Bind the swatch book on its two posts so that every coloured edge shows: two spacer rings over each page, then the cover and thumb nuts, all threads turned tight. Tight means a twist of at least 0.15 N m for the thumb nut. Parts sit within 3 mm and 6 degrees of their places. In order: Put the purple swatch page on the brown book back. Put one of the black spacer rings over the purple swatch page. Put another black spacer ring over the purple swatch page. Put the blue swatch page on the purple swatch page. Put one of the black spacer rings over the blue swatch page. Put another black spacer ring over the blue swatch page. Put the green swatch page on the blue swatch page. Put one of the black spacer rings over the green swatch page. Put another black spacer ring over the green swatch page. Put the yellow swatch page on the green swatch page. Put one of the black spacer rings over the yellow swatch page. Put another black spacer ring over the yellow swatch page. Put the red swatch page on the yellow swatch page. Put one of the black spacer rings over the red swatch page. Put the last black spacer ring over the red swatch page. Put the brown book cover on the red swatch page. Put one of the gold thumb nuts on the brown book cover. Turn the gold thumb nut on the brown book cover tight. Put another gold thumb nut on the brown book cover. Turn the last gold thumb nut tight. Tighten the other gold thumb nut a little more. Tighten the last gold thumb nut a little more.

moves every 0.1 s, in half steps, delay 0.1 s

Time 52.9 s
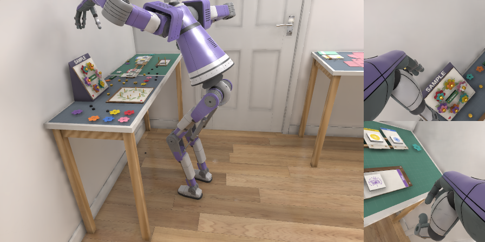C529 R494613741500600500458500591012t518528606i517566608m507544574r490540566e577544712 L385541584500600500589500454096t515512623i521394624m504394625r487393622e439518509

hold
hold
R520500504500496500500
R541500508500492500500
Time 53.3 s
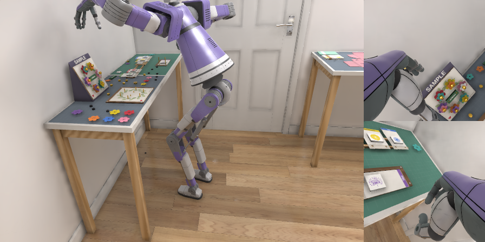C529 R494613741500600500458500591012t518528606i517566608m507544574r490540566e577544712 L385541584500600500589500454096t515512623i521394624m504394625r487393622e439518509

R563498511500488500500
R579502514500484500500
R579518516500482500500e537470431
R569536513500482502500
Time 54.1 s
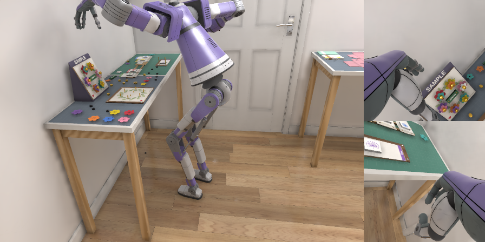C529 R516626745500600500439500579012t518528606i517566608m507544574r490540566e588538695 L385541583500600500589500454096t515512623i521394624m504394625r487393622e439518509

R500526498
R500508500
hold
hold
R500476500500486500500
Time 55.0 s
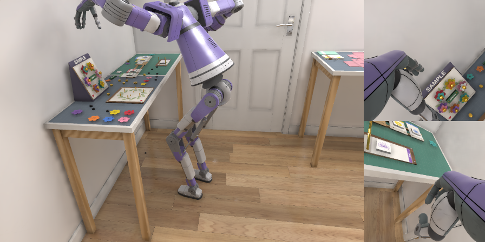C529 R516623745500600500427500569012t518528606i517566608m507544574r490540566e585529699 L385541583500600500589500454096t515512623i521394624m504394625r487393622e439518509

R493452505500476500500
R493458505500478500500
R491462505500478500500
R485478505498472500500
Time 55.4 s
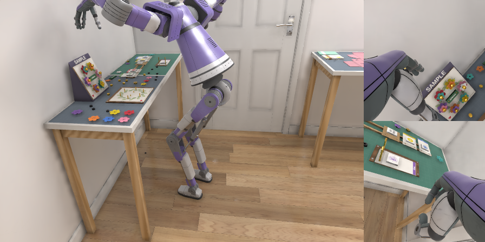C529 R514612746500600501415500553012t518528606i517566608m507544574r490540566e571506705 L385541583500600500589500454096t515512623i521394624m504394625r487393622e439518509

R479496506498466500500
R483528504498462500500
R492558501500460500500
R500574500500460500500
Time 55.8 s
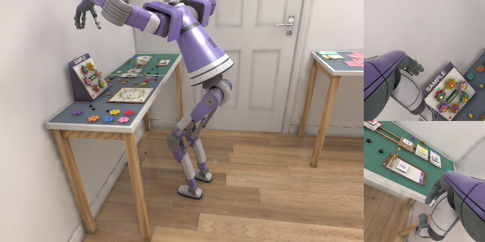C529 R510611747500600500405500532012t518528606i517566608m507544574r490540566e553498714 L385541583500600500589500454096t515512623i521394624m504394625r487393622e439518509

R502574500500464500500
R500570500500472500500
R500562500500482500500
R500536500500492500500
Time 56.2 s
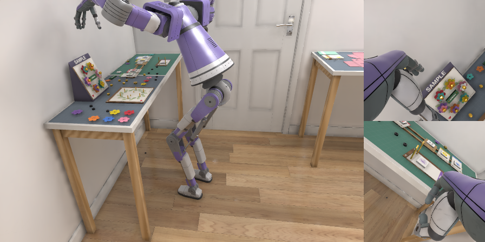C529 R510625747500600500400500508012t518528606i517566608m507544574r490540566e550511724 L385541583500600500589500454096t515512623i521394624m504394625r487393622e439518509

hold
hold
hold
R497496506502486500500
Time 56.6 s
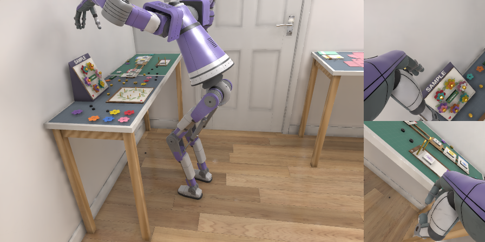C529 R510631747500600500400500503012t518528606i517566608m507544574r490540566e550516726 L385541583500600500589500454096t515512623i521394624m504394625r487393622e439518509

R495494510500472500500
R493492511500466500500
R493492509500466500500
R493490509500466500500
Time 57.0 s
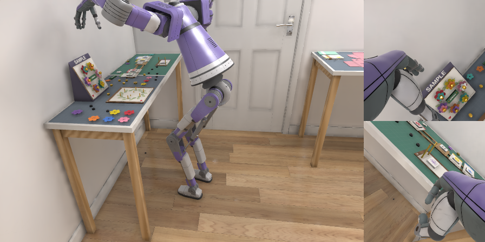C529 R509630748500600500401500490012t518528606i517566608m507544574r490540566e547516728 L385541583500600500589500454096t515512623i521394624m504394625r487393622e439518509

R495490510500466500500
R495492512500466500500
R493492511500466500500
R493494511498466500500
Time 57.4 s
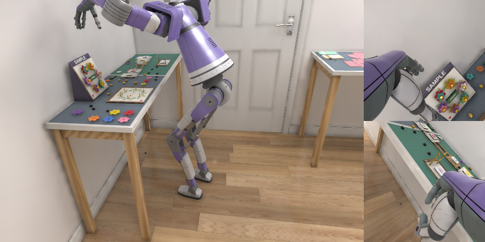C529 R508628751500600500407500462012t518528606i517566608m507544574r490540566e542516730 L385541583500600500589500454096t515512623i521394624m504394625r487393622e439518509

R493500511500468500500
R495514508500478500500
R495526506500488500500
R498522504
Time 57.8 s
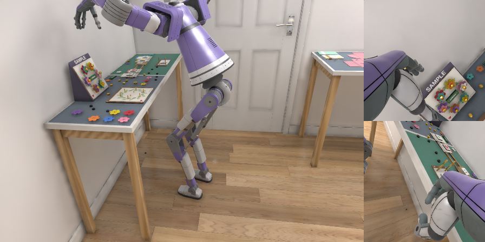C529 R506628753500600500418500443012t518528606i517566608m507544574r490540566e539520732 L385541583500600500589500454096t515512623i521394624m504394625r487393622e439518509

hold
hold
hold
R500490500500516500500
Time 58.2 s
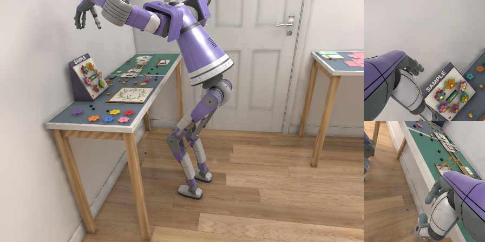C529 R506631753500600500419500442012t518528606i517566608m507544574r490540566e540523733 L385541583500600500589500454096t515512623i521394624m504394625r487393622e439518509

R500482500500532500500
R502478500500538500500
R502480500500540500500
R504480500500540500500
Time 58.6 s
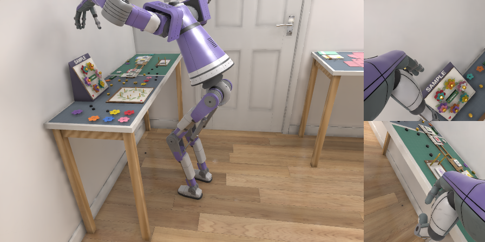C529 R506627753500600500408500461012t518528606i517566608m507544574r490540566e541518731 L385541583500600500589500454096t515512623i521394624m504394625r487393622e439518509

R504480500500540500500
R504478502500540500500
R504480500500538500500
R506480501500538500500
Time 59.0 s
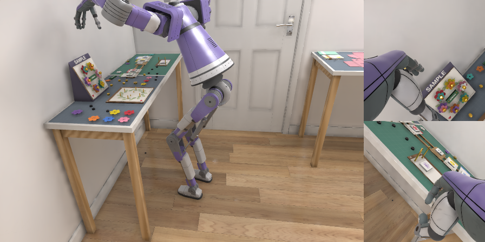C529 R507623753500600500401500489012t518528606i517566608m507544574r490540566e544512728 L385541583500600500589500454096t515512623i521394624m504394625r487393622e439518509

R506480501500540500500
R508480503500540500500
R508480501500540500500
R508480501500538500500
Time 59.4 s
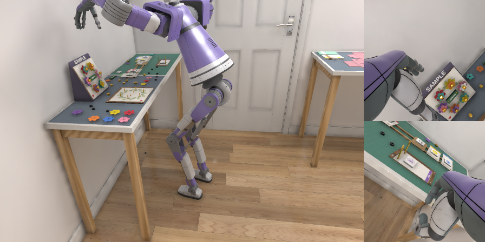C529 R509619754500600500402500518012t518528606i517566608m507544574r490540566e549507723 L385541583500600500589500454096t515512623i521394624m504394625r487393622e439518509

R508480503500540500500
R508480505500540500500
R508480503500540500500
R510482503500538498500
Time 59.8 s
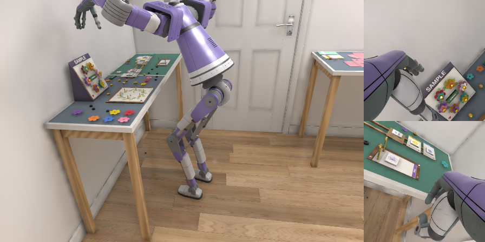C529 R510615754500600500411500546012t518528606i517566608m507544574r490540566e556504717 L385541583500600500589500454096t515512623i521394624m504394625r487393622e439518509

R512484501500538498500
R514484501500538500500
R514486503500538500500
R516492506502540500500
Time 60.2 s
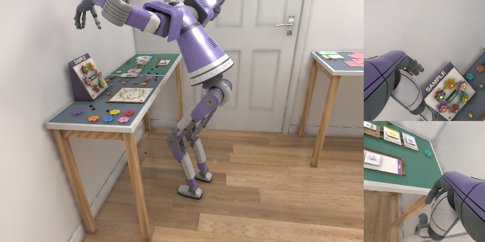C529 R513612754500600499425500566012t518528606i517566608m507544574r490540566e573512707 L385541583500600500589500454096t515512623i521394624m504394625r487393622e439518509

R516500506502540500500
R514508505500540500500
R510516503500540500500
R506520503500540498500
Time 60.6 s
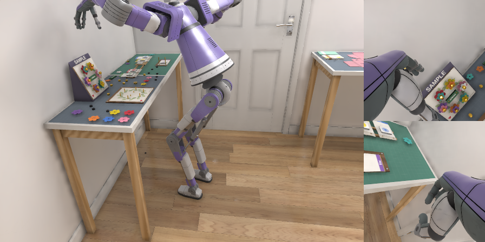C529 R516612755500600500451500587012t518528606i517566608m507544574r490540566e583524700 L385541583500600500589500454096t515512623i521394624m504394625r487393622e439518509

R504520502500538498500
R504520500500538500500
R502520500500540500500
R502520500500540500500
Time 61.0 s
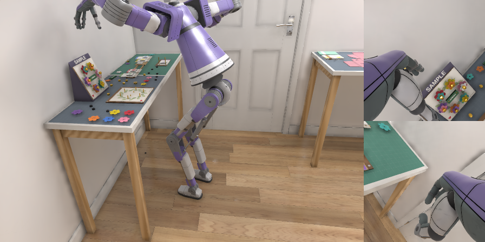C529 R517616755500600500473500596012t518528606i517566608m507544574r490540566e584533702 L385541583500600500589500454096t515512623i521394624m504394625r487393622e439518509

R500522500500540500500
R502522500500540498500
R502522500500540498500
R500522500500540500500
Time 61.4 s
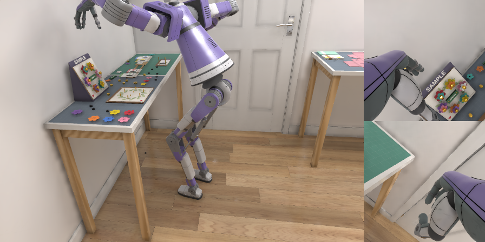C529 R518621756500600500506500600012t518528606i517566608m507544574r490540566e581538707 L385541583500600500589500454096t515512623i521394624m504394625r487393622e439518509

R500522500500538500500
R500522500500540500500e470524533
R500522500500538498500
R500530500500530498500
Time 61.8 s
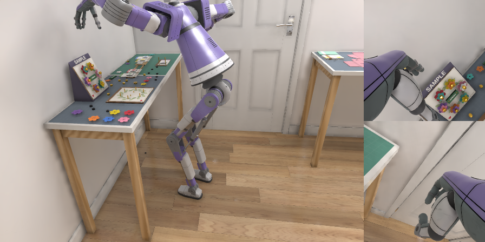C529 R518625756499600500535500594012t518528606i517566608m507544574r490540566e575542714 L385541583500600500589500454096t515512623i521394624m504394625r487393622e439518509

R502536500500518500500
R502526500500510500500
hold
hold
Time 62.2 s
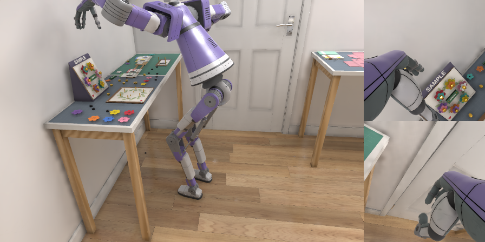C529 R518631756500600501546500589012t518528606i517566608m507544574r490540566e570544719 L385541583500600500589500454096t515512623i521394624m504394625r487393622e439518509

hold
R498498502498484500500
R497494506498470500500
R499492508500464500500
R499494506500466500500
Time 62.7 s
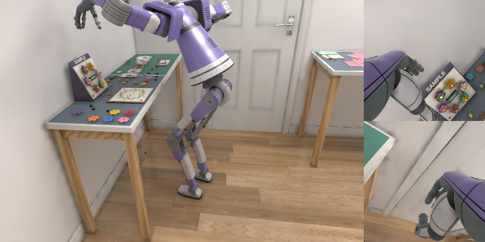C529 R518630756500600500536500593012t518528606i517566608m507544574r490540566e571543718 L385541583500600500589500454096t515512623i521394624m504394625r487393622e439518509

R499494506500466500500
R499494508500464502500e523492474
R499492508500464502500e523490474
R499492508502466500500e518488480
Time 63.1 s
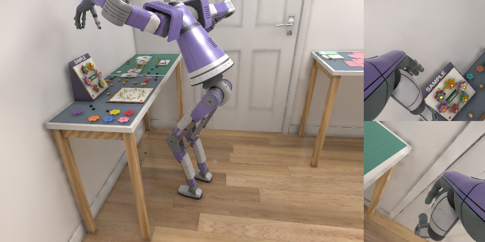C529 R517629758500600500511500599012t518528606i517566608m507544574r490540566e576541713 L385541583500600500589500454096t515512623i521394624m504394625r487393622e439518509

R499494506502466500500e514484483
R497496506500466502500
R499494508500466502500
R499492508500464500500
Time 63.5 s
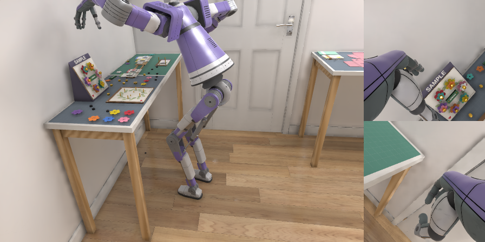C529 R517628759500600500486500599012t518528606i517566608m507544574r490540566e579538710 L385541583500600500589500454096t515512623i521394624m504394625r487393622e439518509

R499496508500466500500
R499502508500468500500
R499516506500476500500
R499528506500486500500
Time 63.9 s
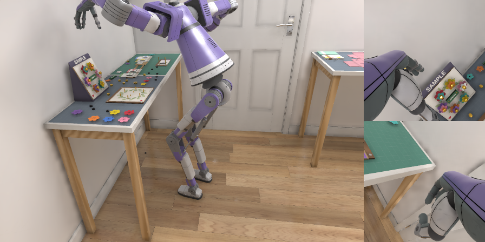C529 R517627761500600500462500593012t518528606i517566608m507544574r490540566e579534709 L385541583500600500589500454096t515512623i521394624m504394625r487393622e439518509

R500522504500494500500
hold
hold
hold
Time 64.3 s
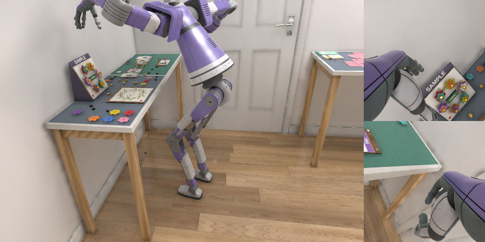C529 R517631762500600500456500590012t518528606i517566608m507544574r490540566e577535711 L385541583500600500589500454096t515512623i521394624m504394625r487393622e439518509

R500476500500490500500
R502450502498478500500e501450488
R504428502498470500500e489420489
R503420506500468502500
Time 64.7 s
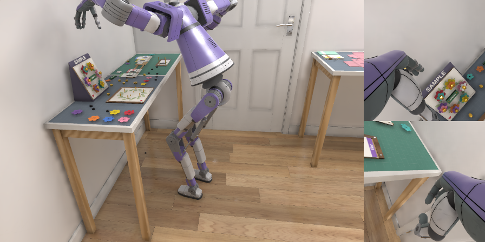C529 R517624762501600500447501585012t518528606i517566608m507544574r490540566e578530709 L385541583500600500589500454096t515512623i521394624m504394625r487393622e439518509

R505426509500470502500
R505438515500474500500
R505448515500478500500
R503484510500474500500
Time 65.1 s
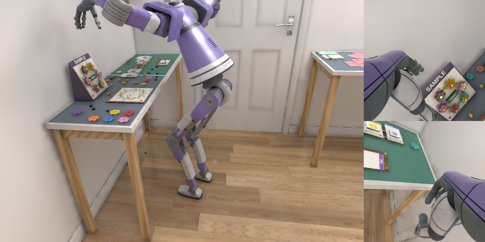C529 R518610764500600500432500573012t518528606i517566608m507544574r490540566e567507710 L385541583500600500589500454096t515512623i521394624m504394625r487393622e439518509

R505538509500468500500
R506580505498464502500
R506596503498462502500
R502586500500468500500
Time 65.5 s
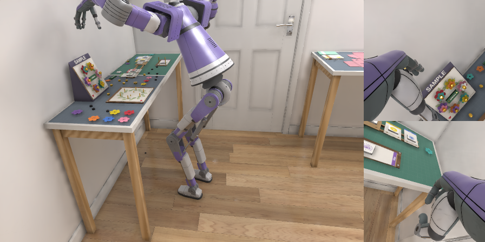C529 R518618766500600499416500554012t518528606i517566608m507544574r490540566e556506718 L385541583500600500589500454096t515512623i521394624m504394625r487393622e439518509

R500572498502478498500
R500548500
R500522500500498500500
hold
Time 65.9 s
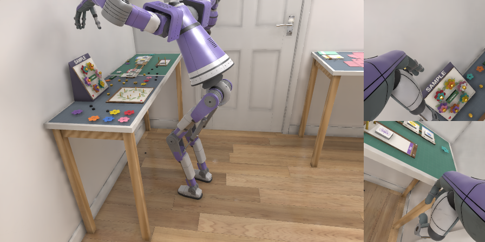C529 R519631766500600500409500542012t518528606i517566608m507544574r490540566e556519725 L385541583500600500589500454096t515512623i521394624m504394625r487393622e439518509

hold
R500500500500500500500
R500498500500492500500
R502494500500478500500
R502492500500470500500
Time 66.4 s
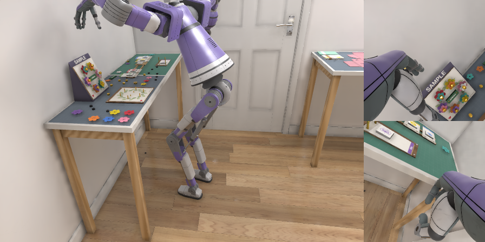C529 R518631766500600500408500540012t518528606i517566608m507544574r490540566e555520725 L385541583500600500589500454096t515512623i521394624m504394625r487393622e439518509

R502492498500468500500
R502492498500466500500
R502490498500464500500
R502492498500466500500
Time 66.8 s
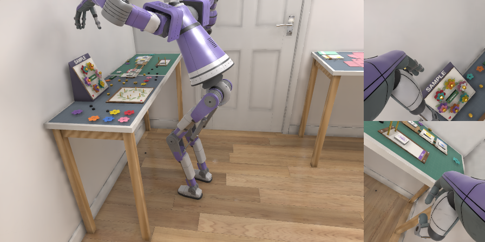C529 R519629766500600500402500518012t518528606i517566608m507544574r490540566e552519727 L385541583500600500589500454096t515512623i521394624m504394625r487393622e439518509

R502492498500466500500
R502494498498466500500
R500494498498466500500
R500506498500472500500
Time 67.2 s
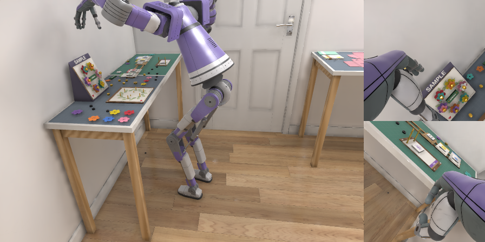C529 R519627765500600500400500495012t518528606i517566608m507544574r490540566e549521729 L385541583500600500589500454096t515512623i521394624m504394625r487393622e439518509

R500522498500482500500
R502526498500492500500
hold
hold
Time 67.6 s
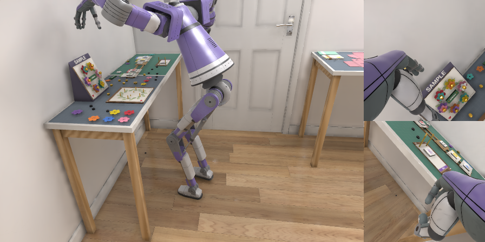C529 R519631765500600500403500478012t518528606i517566608m507544574r490540566e549525730 L385541583500600500589500454096t515512623i521394624m504394625r487393622e439518509

hold
B499499500
B491497500
B477492500
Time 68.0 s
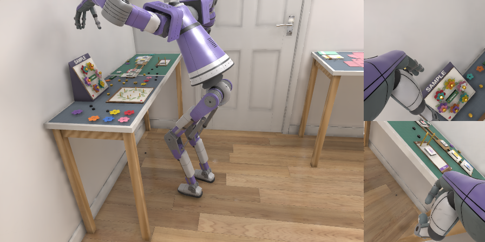C529 R520631765500600500403500478012t518528606i517566608m507544574r490540566e549525730 L385541583500600500589500454096t515512623i521394624m504394625r487393622e440518509

B463488500
R508500499 B453484500
B450483500
B455485500
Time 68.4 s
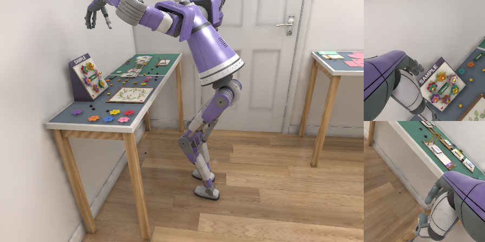C529 R537631762500600500403500478012t518528606i517566608m507544574r490540566e563525728 L402541581500600500589500454096t515512623i521394624m504394625r487393622e453518507

B467489500
B483494500
hold
hold
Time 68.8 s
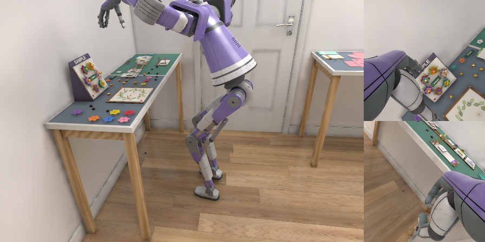C529 R550631760500600500403500478012t518528606i517566608m507544574r490540566e579525726 L416541579500600500589500454096t515512623i521394624m504394625r487393622e469518504

hold
hold
hold
hold
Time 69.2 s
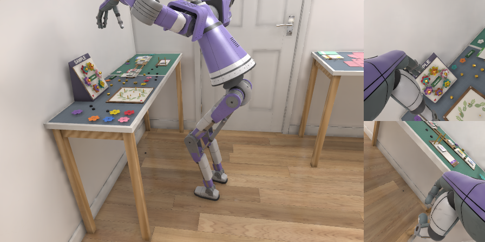C529 R548631760500600500403500478012t518528606i517566608m507544574r490540566e578525726 L414541579500600500589500454096t515512623i521394624m504394625r487393622e468518505

hold
hold
R498506498
R491520493498502500500
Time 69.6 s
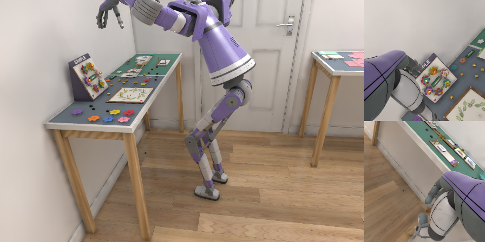C529 R548631760500600500403500478012t518528606i517566608m507544574r490540566e578525726 L414541579500600500589500454096t515512623i521394624m504394625r487393622e468518505

R482538484496504498500
R474554477494508497500
R467570470494510499500
R460584462494512499500
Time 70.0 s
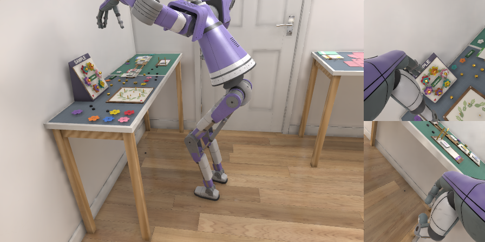C529 R544640757501600497402501482012t518528606i517566608m507544574r490540566e578530727 L414541579500600500589500454096t515512623i521394624m504394625r487393622e468518505

R451592453492516497500
R443598444492522499500
R440598438492526499500
R433600429492530501500e512598481
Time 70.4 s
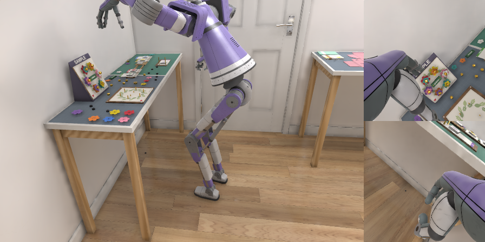C529 R534660746501600491400501495012t518528606i517566608m507544574r490540566e580546727 L414541579500600500589500454096t515512623i521394624m504394625r487393622e468518505

R431592431494536501500e515602471
R435588429494544501500e520606458
R438578435496550504500
R446570438496556504500
